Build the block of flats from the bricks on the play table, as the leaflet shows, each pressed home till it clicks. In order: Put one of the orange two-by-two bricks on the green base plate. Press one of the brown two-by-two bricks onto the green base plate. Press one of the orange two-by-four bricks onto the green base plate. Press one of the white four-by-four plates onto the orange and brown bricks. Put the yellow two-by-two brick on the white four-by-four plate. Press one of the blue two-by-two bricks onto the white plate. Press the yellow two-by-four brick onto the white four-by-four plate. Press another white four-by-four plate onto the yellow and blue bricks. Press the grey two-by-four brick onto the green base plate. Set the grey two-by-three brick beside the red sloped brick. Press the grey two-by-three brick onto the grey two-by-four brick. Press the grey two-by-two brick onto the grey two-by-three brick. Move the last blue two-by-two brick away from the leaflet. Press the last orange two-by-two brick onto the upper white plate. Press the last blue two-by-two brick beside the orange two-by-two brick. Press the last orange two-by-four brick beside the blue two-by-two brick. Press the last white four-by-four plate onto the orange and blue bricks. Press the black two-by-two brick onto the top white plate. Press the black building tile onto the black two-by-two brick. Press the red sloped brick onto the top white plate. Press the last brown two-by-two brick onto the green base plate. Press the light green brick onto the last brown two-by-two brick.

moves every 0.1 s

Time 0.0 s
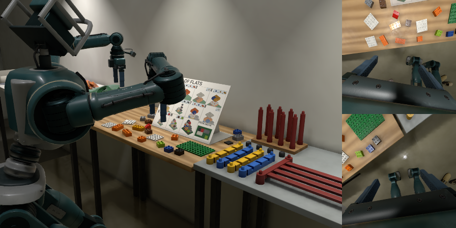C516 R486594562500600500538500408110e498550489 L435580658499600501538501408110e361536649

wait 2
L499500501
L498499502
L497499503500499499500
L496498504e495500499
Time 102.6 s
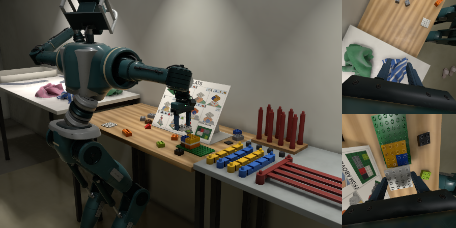C516 R515627624500600500426500432063e505555551 L367569777529594482446500416040e310554737

R524504474
R516504483500501500500
R508505491
R503507497
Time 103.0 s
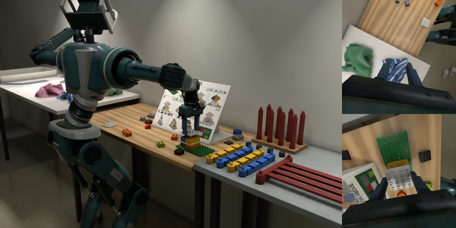C516 R522629615499600500425499434063e501553547 L367569777529594482446500416040e310554737

R500505500
R500503501
hold
hold
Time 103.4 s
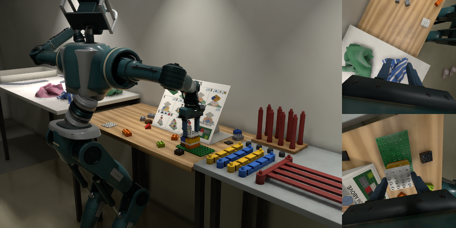C516 R522631615500600500425500434063e501553547 L367569777529594482446500416040e310554737

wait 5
R499502498
R499503497
R499504498
R500504499
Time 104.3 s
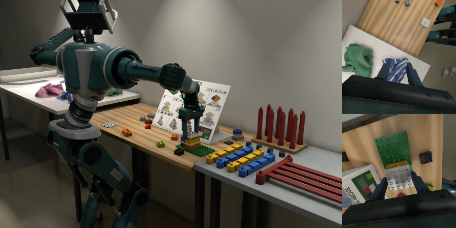C516 R522632615500600500425500434063e501553547 L367569777529594482446500416040e310554737

R501503500
R500502501
R499501500
R499502499
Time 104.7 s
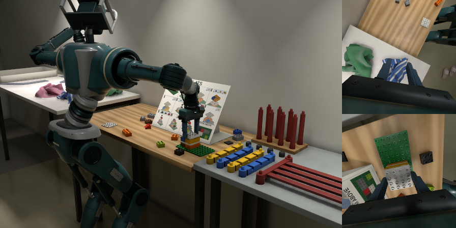C516 R522633615500600500425500434063e501553547 L367569777529594482446500416040e310554737

hold
R501503498
R500506499
R500508499
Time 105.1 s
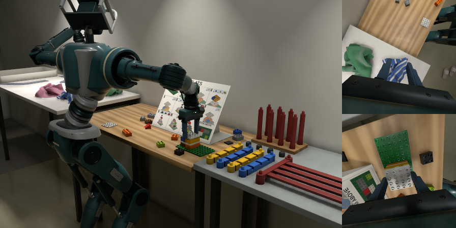C516 R522633615500600500425500434063e501553547 L367569778529594482446500416040e310554737

R500505499
R500503499
R500502499
hold
hold
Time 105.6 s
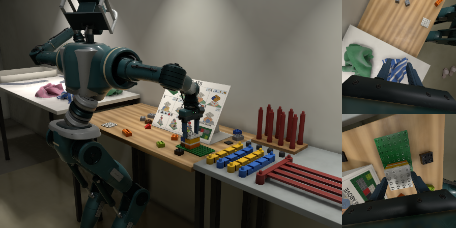C516 R522633615500600500425500434063e501553547 L367569778529594482446500416040e310554737

R500501499500500500510
R500499499
R500493500
R500488501
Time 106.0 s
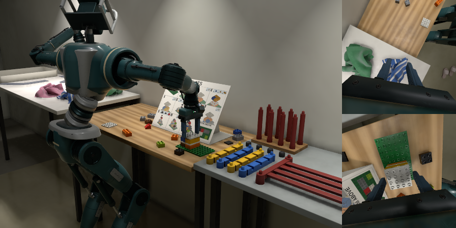C516 R522632614500600500425500434073e500553546 L367569777529594482446500416040e310554737

hold
hold
hold
R499500500500500500469
hold
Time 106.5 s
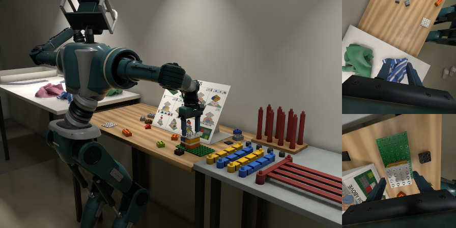C516 R522630615500600500425500434069e500553546 L367569777529594482446500416040e310554737

R500500500
hold
hold
hold
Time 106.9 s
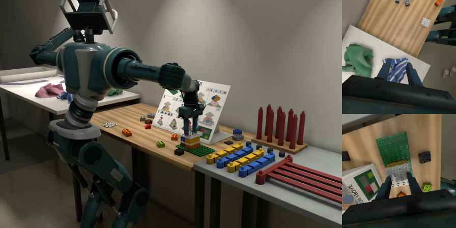C516 R522630615500600500425500434042e500553546 L367569777529594482446500416040e310554737

R500502500
R500505500
R500508500
R500511500
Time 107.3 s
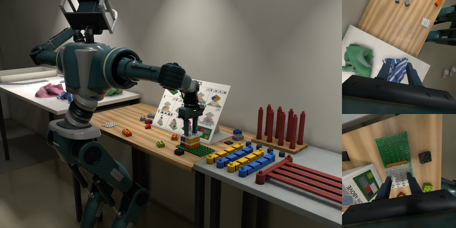C516 R522630615500600500425500434042e500553546 L367569778529594482446500416040e310554737

R500514500
R500516500
R500517500
R500519500
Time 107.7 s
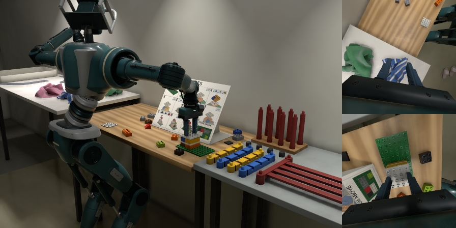C516 R522631615501600500425501434042e501553547 L366569778529594482446500416040e310554736

hold
hold
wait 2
R500506500
R499497501
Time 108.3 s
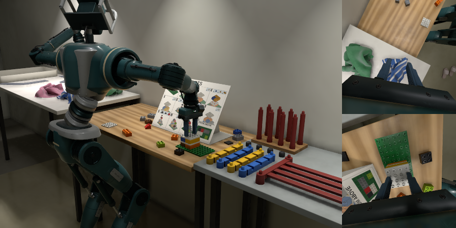C516 R522631615500600500425500434041e501553547 L367569777529594482446500416040e310554736

R494490509
R487485519500500500512
R481484529500499500500
R476484536500498500500
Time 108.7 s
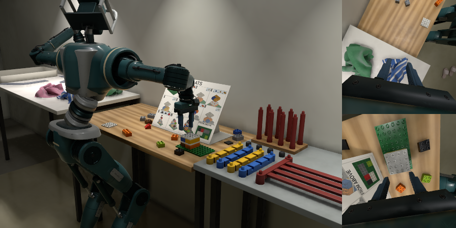C516 R516625624500600500425500433054e504554550 L367569777529594482446500416040e310554737

R474484540500497500500
R473485541500496500500e530506537
R473486540500496500500e529502543
R472487540500495500500e528500548
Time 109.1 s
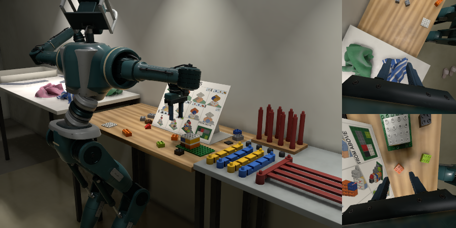C516 R504619641500600500429500429054e516557565 L367569777529594482446500416040e310554736

R471489540500494501500e524504553
R470489540500494501500e521503554
R470489539501495500500e516501556
R471489538500496500500e511500559
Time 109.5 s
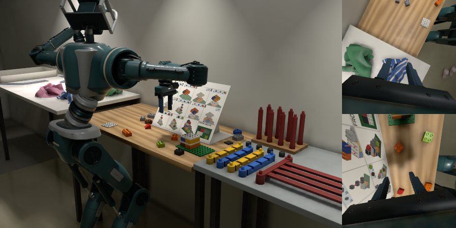C516 R491614658500600500435500424054e526558589 L367569777529594482446500416040e310554737

R471488538500496500500e507496558
R473488536500497500500
R477490529501498500500
R483493521
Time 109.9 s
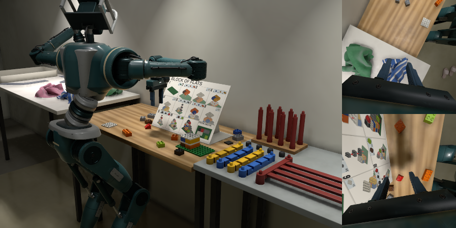C516 R481609672500600500438500421054e527556612 L367569778529594482446500416040e310554737

R492496512
hold
R500500500
hold
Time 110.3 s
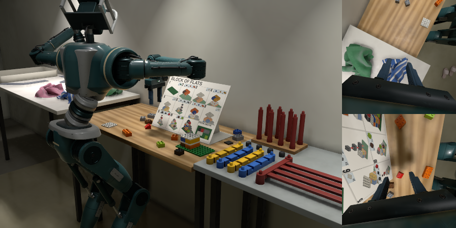C516 R479608674500600500438500421054e527556616 L367569777529594482446500416040e310554737

hold
hold
hold
R501501500
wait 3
B500497500
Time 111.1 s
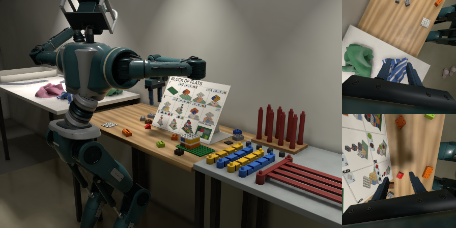C516 R479609674500600500438500421054e527556616 L367569777529594482446500416040e310554736

B500491500
B500483500
B501480500
B501482500
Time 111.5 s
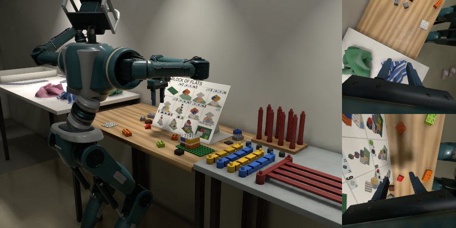C516 R484609670500600500438500421054e531556612 L371569773529594482446500416040e314554732

B500490500
hold
hold
hold
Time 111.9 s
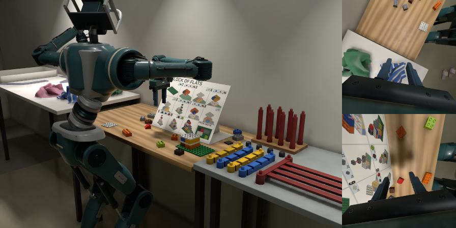C516 R485608668500600500438500421054e533556610 L373569771529594482446500416040e316554730

hold
hold
hold
R493501510
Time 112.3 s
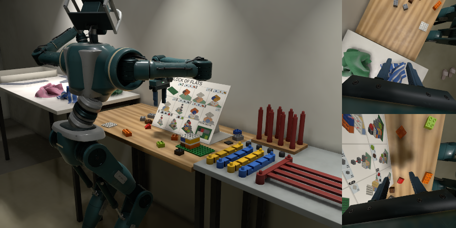C516 R485609669500600500438500421054e533556610 L373569771529594482446500416040e316554730

R485503521
R479504532500499500500
R476505538500498500500
R474507542500497500500
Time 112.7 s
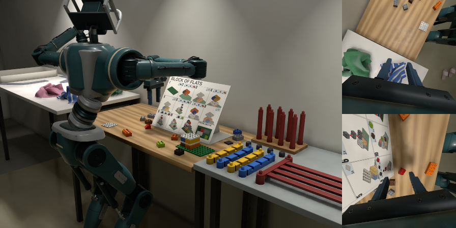C516 R477610681500600500439500420054e528557626 L373569771529594482446500416040e316554730

R475508544500495500500
R478510545500493500500
R483512546501492500500
R488514547501493500500
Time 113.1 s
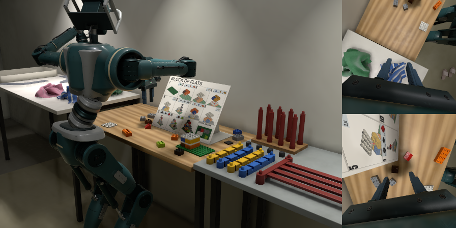C516 R467615703500600499448500415054e518560645 L373569771529594482446500416040e316554730

R493516547501494500500
R498520547501495500500
R503522546501496500500
R509524544
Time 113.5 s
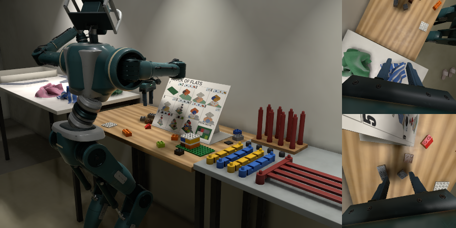C516 R467623722500600499454500411054e507563657 L373569771529594482446500416040e316554730

R512524541
R512521534
R510517526
R507514515
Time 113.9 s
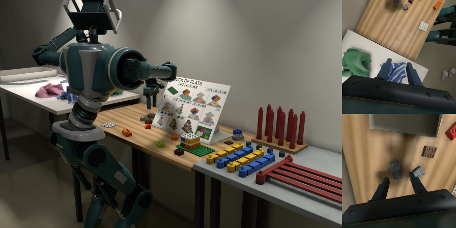C516 R471632735500600499454500411054e496567665 L373569771529594482446500416040e316554730

R504511506
hold
hold
R500500500
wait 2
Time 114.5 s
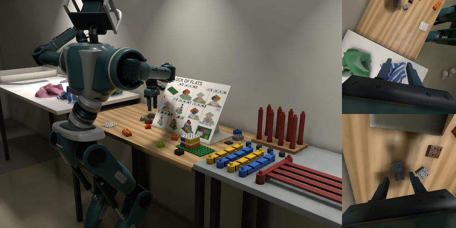C516 R472634736500600500454500411054e494569665 L373569771529594482446500416040e316554730

hold
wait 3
R502509500500501500500
R504519500
R503522500
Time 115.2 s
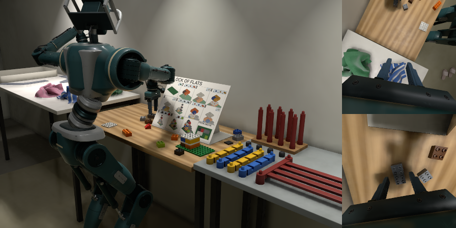C516 R473639736500600500453500412054e493571665 L373569771529594482446500416040e316554730

R501519500
R500513500
R500508500
hold
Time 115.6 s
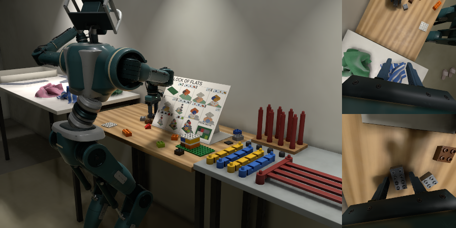C516 R473644736500600500453500412054e492574665 L373569771529594482446500416040e316554730

hold
R500500500500500500460
R500500500500501500460
R500500500500501500460
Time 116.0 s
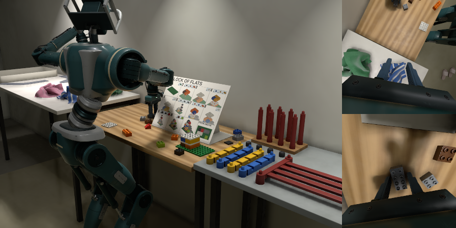C516 R473644736500600500452500412044e492574665 L373569771529594482446500416040e316554730

R500500500500500500460
R500500500500500500465
hold
hold
hold
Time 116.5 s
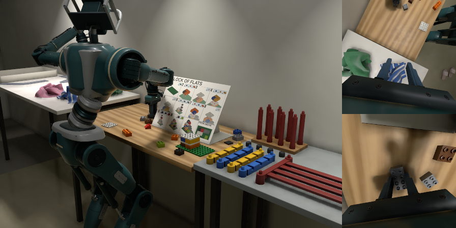C516 R473644736500600500452500412030e492574665 L373569771529594482446500416040e316554730

R500488500
R499476499
R496465493
R490460484
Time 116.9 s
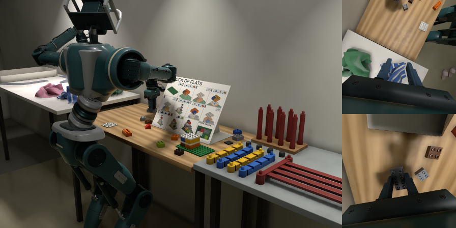C516 R471633734501600500452501412030e495569664 L373569772529594482446500416040e316554730

R485460473
R482464464
R484469457499501501500
R488474454499503501500
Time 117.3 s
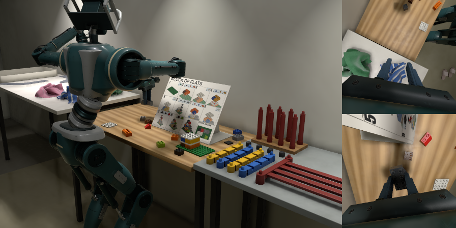C516 R465618718500600501451501413030e506562658 L373569771529594482446500416040e316554730

R498478451499504501500
R508481450499504500500
R519485451499505500500
R526490453499505500500
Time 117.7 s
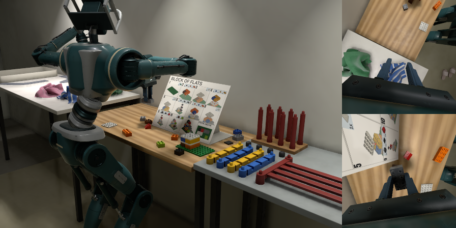C516 R469611697500600501446501416030e519558645 L373569771529594482446500416040e316554730

R531493455499505501500
R534496457499505501500
R536498457499504500500
R536499457499503500500
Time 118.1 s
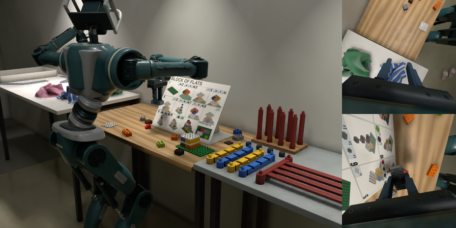C516 R484609679500600501441501420030e530557623 L373569771529594482446500416040e316554730

R535499457499502500500
R535500456
R534500456499501500500
R533500456499502500500
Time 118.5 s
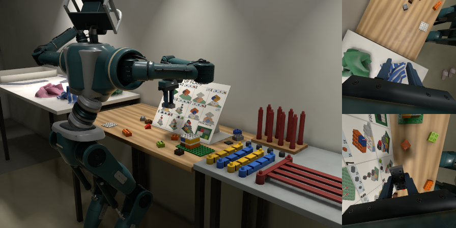C516 R498609660500600500439500421030e533557597 L373569771529594482446500416040e316554730

R533502456500504500500
R533504456500505499500
R533505457499506499500
R533504457499506500500
